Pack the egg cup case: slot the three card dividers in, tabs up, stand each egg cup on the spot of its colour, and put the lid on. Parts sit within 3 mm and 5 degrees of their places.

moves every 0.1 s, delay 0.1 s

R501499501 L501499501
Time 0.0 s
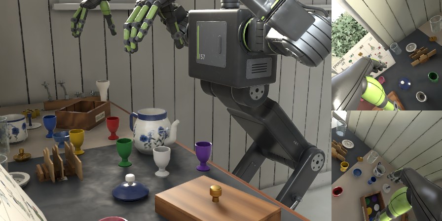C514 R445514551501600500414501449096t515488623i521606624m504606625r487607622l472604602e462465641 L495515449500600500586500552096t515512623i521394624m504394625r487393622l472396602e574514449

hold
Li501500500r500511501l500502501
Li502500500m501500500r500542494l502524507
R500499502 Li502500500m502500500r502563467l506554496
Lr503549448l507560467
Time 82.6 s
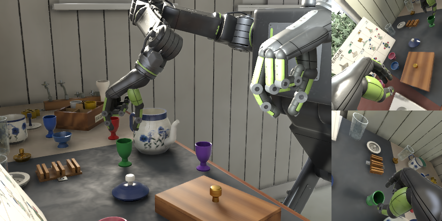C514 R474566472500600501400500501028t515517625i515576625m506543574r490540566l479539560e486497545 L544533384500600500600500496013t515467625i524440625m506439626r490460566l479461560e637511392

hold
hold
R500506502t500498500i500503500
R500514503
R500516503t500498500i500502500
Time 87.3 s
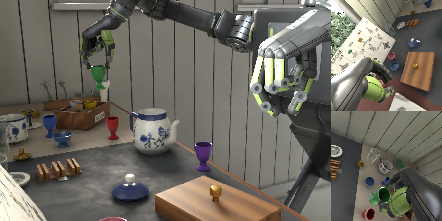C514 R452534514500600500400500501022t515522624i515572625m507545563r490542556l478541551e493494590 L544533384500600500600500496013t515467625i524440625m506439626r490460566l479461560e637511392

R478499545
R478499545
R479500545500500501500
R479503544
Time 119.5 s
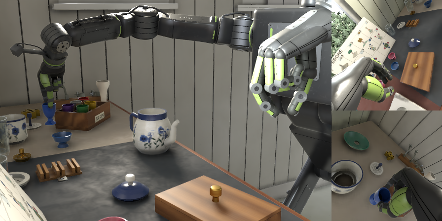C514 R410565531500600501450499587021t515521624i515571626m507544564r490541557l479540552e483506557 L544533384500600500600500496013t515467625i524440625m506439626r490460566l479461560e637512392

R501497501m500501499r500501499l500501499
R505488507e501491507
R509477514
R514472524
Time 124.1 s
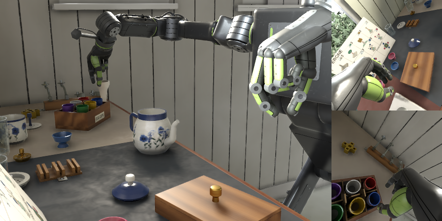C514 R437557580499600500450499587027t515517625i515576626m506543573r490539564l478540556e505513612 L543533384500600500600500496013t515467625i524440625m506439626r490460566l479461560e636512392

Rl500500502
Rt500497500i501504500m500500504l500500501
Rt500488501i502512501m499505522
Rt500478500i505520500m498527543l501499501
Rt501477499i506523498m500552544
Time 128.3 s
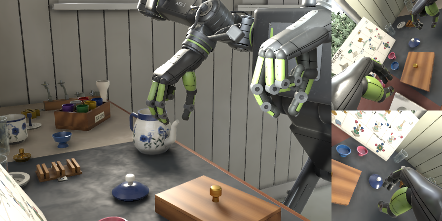C514 R506553440500600501413501452035t515522624i523572625m506572625r490540566l479539560e495492521 L544533384500600500600500496013t515467625i524440625m506439626r490460566l479461560e636511392

R521514455500485500500e519512466
R521514456500487500500e521517466
R521514457499491500500e521528467
R520515460499495500500e522537469
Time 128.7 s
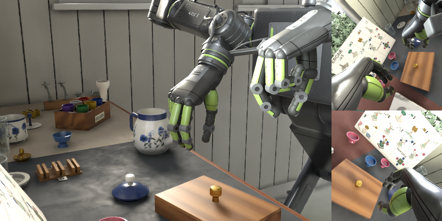C514 R516559420500600502426501433035t515522624i523572626m506572625r490540566l479539560e503498506 L544533384500600500600500496013t515467625i524440625m506439626r490460566l479461560e636511392

R513518473499498500500e517536478
R506520487e510530488
R501513496e504518496
Re502506498
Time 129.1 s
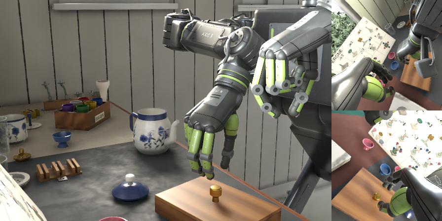C514 R523567407501600501429501429035t515522624i523572626m506572625r490540566l479539560e510512496 L544533384500600500600500496013t515467625i524440625m506439626r490460566l479461560e636512392

hold
hold
hold
hold
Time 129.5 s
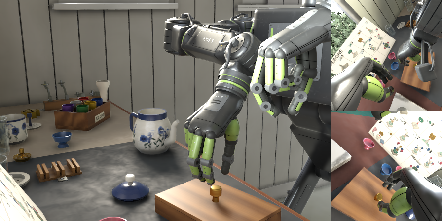C514 R523568407500600501429501430035t515522624i523572626m506572625r490540566l479539560e511514496 L544533384500600500600500496013t515467625i524440625m506439626r490460566l479461560e636512392

R499499502
R499499503
hold
hold
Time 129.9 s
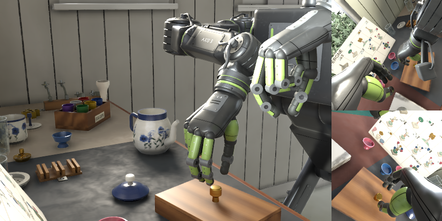C514 R522569407500600500429501430035t515522624i523572626m506572625r490540566l479539560e510514496 L544533384500600500600500496013t515467625i524440625m506439626r490460566l479461560e636512392

hold
R501506501i500499500e501511498
R502513501499499501500e501520499 Le500501500
R501516501e502518498
R500513502
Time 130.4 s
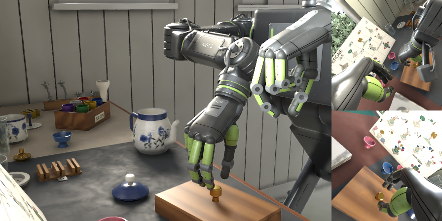C514 R523572407500600500429500429035t515522624i523571625m506572625r490540566l479539560e510518496 L544533384500600500600500496013t515467625i524440625m506439626r490460566l479461560e636512392

R500510502
R500507501500500500500
R500504501
hold
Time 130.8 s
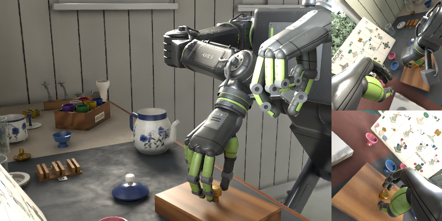C514 R523577407500600500429500429034t515522624i523571625m506572625r490540566l479539560e510522496 L544533384500600500600500496013t515467625i524440625m506439626r490460566l479461560e636511392

hold
hold
Rt500505500i500495500m500496500
hold
Ri500494500m500496500
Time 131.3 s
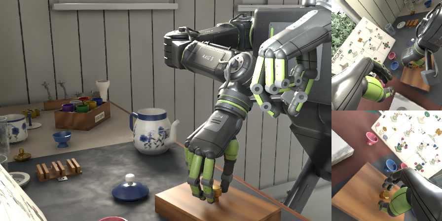C514 R523577407500600500429500429030t515525624i523568626m506570625r490540566l479539560e510522496 L544533384500600500600500496013t515467625i524440625m506439626r490460566l479461560e636511392

Rt500504500i500495500m500496500
Rt500504500i500494500m500496500
Rt500504500i500494500m500496500
Rt500499500i500494500m500496500
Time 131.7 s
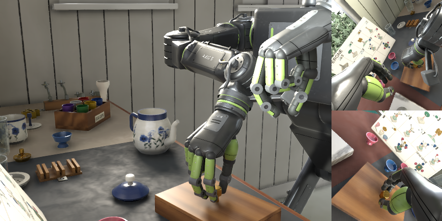C514 R523577407500600500429500429019t515529624i524561626m506565625r490540566l479539560e510522496 L544533384500600500600500496013t515467625i524440625m506439626r490460566l479461560e636511392

Ri500499500m500496501
Ri500500499m500496500
Rm500495500
Rm500495500
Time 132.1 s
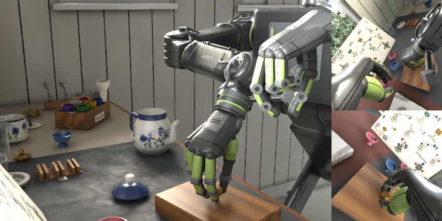C514 R523577407500600500429500429018t515527624i524560625m506560625r490540566l479539560e510522496 L544533384500600500600500496013t515467625i524440625m506439626r490460566l479461560e636511392

Rt500502500i500499500m500499500
Rt500509498i499496499m500498498r500500499l500500499
Rt501514496i499494498m500496497r500500497l501500497
R501495501t501514496m500495497
R500488501t501515496i499494498m500493497r500500497l501500497
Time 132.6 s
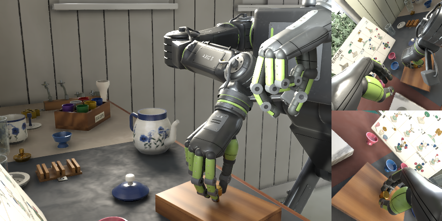C514 R523577407500600500429500429014t515529624i524559625m506558625r490540565l479539558e510522496 L544533384500600500600500496013t515467625i524440625m506439626r490460566l479461560e636511392

R500481501i499493498r500500497
R500476502t501517495i498491497m499492496r500500497l500500498
R501479502t501514496i498492497r500500497l500500498
R501488502t501516495i498492497m499491496r500500497l500501498
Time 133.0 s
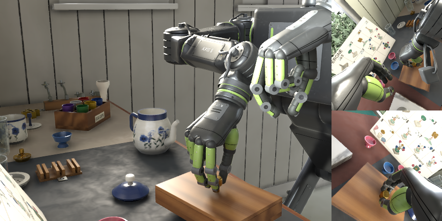C514 R523571407500600500429500429013t515530624i524559625m506559625r490540561l479539555e510519496 L544533384500600500600500496013t515467625i524440625m506439626r490460566l479461560e636511392

Rt502518494i498491497m500491496l500501498
Rt502519494i498490497r500501498l500501498
Ri499490496r500501498l500501498
R500490501
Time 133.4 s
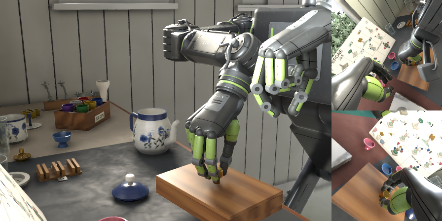C514 R523568407500600500429500429013t516531624i523559625m506558625r490540558l479540553e510518496 L544533384500600500600500496013t515467625i524440625m506439626r490460566l479461560e636511392

R500477501
R500463503500501500500r499501499
R499453505500502500500e502474500
R496450510500504500500e499472505
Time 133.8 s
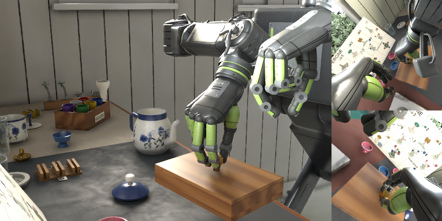C514 R523560407500600500429500430013t516530624i524558625m506558625r490541557l478541551e510514496 L544533384500600500600500496013t515467625i524440625m506439626r490460566l479461560e636511392

R492452518500505500500r500502499e495468510
R487460528500506500500e488468519
R481470538500507500500e481475527
R477482544500507500500e476488532
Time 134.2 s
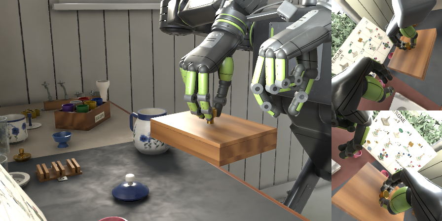C514 R519541414499600500424499435013t516530624i524558625m506558625r490543556l478541551e507500501 L544533384500600500600500496013t515467625i524440625m506439626r490460566l479461560e636511392

R476491546500507500500e475496535
R476497547500507500500e476500536
R476499547500507500500e478501537
R476499547500507500500e480502539
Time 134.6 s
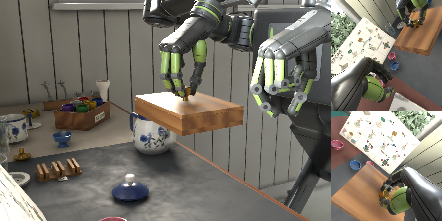C514 R508536433499600499418499443013t516530624i524558625m506558625r490543556l478541551e496497517 L544533384500600500600500496013t515467625i524440625m506439626r490460566l479461560e636512392

R476499547500507500500e483502539
R476499547501507500500e485503541
R476499547501507500500e487503543
R476499547500507500500e490504543
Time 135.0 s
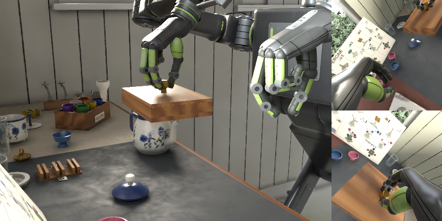C514 R498536453499600499412499452013t516530624i524558625m506558625r490543556l478541551e488497535 L544533384500600500600500496013t515467625i524440625m506439626r490460566l479461560e636512392

R476498546500506500500e493503544
R476498547500506500500
R477499547500507500500
R477499547501507500500
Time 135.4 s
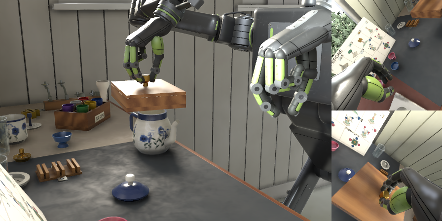C514 R487536473499600499408498461013t516530624i524558625m506558625r490543556l478541551e484499555 L544533384500600500600500496013t515467625i524440625m506439626r490460566l479461560e637512392

R476499546501507500500
R476498546500507500500
R476498546500507500500e510505544
R476499546500507500500
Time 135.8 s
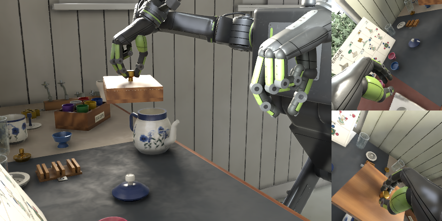C514 R476536492499600499404499471013t516530624i524558625m506558625r490543556l478541551e485503574 L544533384500600500600500496013t515467625i524440625m506439626r490460566l479461560e637512392

R477499547500507500500
R477498547500507501500
R476498546500507501500
R476499546500507500500
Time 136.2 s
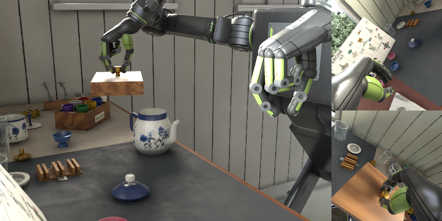C514 R465536512498600499402498481013t516530624i524558625m506558625r490543556l478541551e491507593 L544533384500600500600500496013t515467625i524440625m506439626r490460566l479461560e636512392

R477499546500507500500
R477498545500507500500
R477498545500507500500
R477498546500507501500
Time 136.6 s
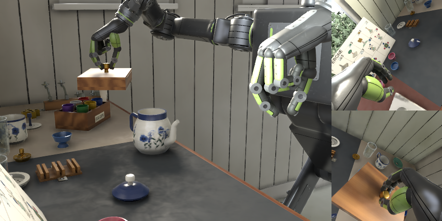C514 R454536532498600499400498492013t516530624i524558625m506558625r490543556l478541551e499511606 L543533384500600500600500496013t515467625i524440625m506439626r490460566l479461560e636512392

R477498546500507501500
R477498546500507501500
R477498546500507500500
R478499545500507500500
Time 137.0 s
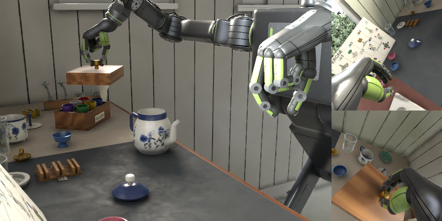C514 R443536552498600499400498502013t516530624i524558625m506558625r490543556l478541551e507514614 L543533384500600500600500496013t515467625i524440625m506439626r490460566l479461560e636512392

R478500545500507501500
R478503544500506501500
R478509544500505501500
R483520535501504500500
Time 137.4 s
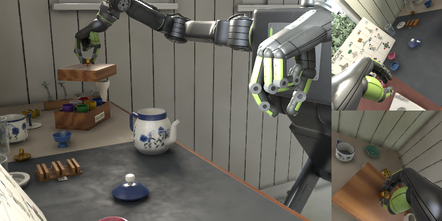C514 R432538572498600499401498512013t516530624i524558625m506558625r490543556l478541551e511515619 L543533384500600500600500496013t515467625i524440625m506439626r490460566l479461560e636512392

R491532520
R497536507500501501500
R500531501
R502519499
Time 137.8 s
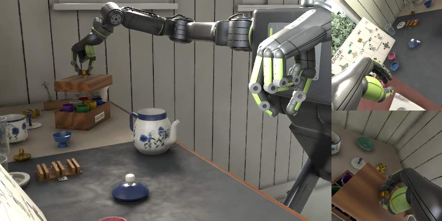C514 R427551582498600500401498516013t516530624i524558625m506558625r490543556l478541551e515516621 L543533384500600500600500496013t515467625i524440625m506439626r490460566l479461560e636512392

R502507499
hold
hold
hold
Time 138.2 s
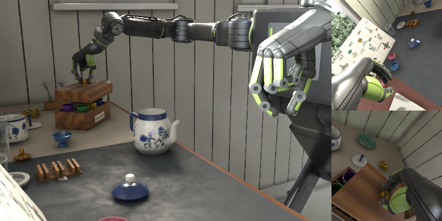C514 R427556582497600499401498516013t516530624i524558625m506558625r490543556l478541551e516516622 L543533384500600500600500496013t515467625i524440625m506439626r490460566l479461560e636512392

hold
R502497499
R502496498
hold
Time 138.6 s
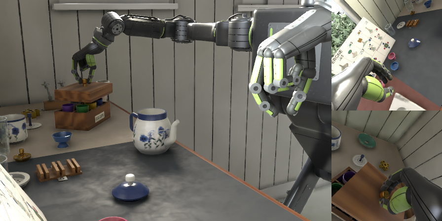C514 R427556582497600499401498516013t516530624i524558625m506558625r490543556l478541551e516516622 L543533384500600500600500496013t515467625i524440625m506439626r490460566l479461560e636512392

R502497499
hold
hold
R500498490500500499500
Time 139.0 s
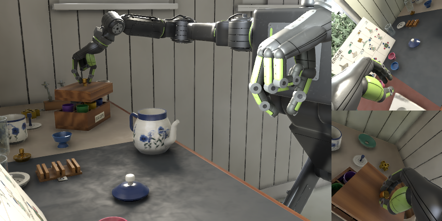C514 R427556581497600499401498516013t516530624i524558625m506558625r490543556l478541551e516516622 L543533384500600500600500496013t515467625i524440625m506439626r490460566l479461560e636512392

R499498480499501498500
R499499475498501498500
R500501477498501498500t502520493
R500507485
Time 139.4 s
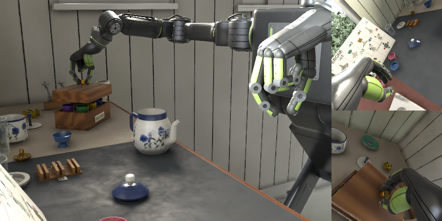C514 R426556575500600498401500517013t516530624i524558625m506558625r490543556l478541551e512516619 L543533384500600500600500496013t515467625i524440625m506439626r490460566l479461560e636512392

R501513494499501499500
R501513499
R501508500
R502503498
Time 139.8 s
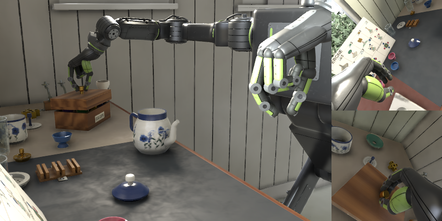C514 R426561570502600496402502518012t516531624i524558625m506558625r490543556l478541551e510516617 L543533384500600500600500496013t515467625i524440625m506439626r490460566l479461560e636512392

R503500497
R504498496
R504499496
R503500497501500501500
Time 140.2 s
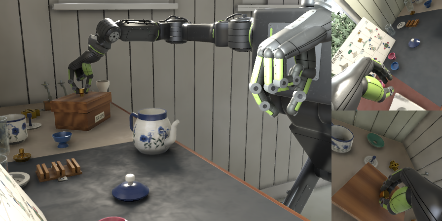C514 R427563569502600496402502518012t516531624i524558625m506558625r490543556l478541551e510516617 L543533384500600500600500496013t515467625i524440625m506439626r490460566l479461560e636512392

R502500498502500501500
R502500499503500502500
R502501500503500502500
R502502500
